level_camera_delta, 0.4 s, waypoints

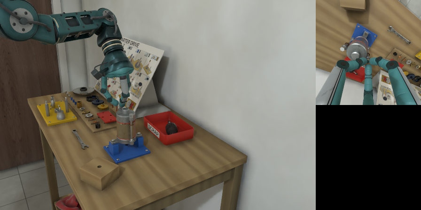R -111 333 811, 5 100 6, -52 -2 85, 8, tips 0 -13 151, 11 6 151, -10 6 152. Base. Camera 494, 1 39 92, 100 -2 0

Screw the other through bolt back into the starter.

R501501500493391496505t500498501i502501501m497502501 B500500499
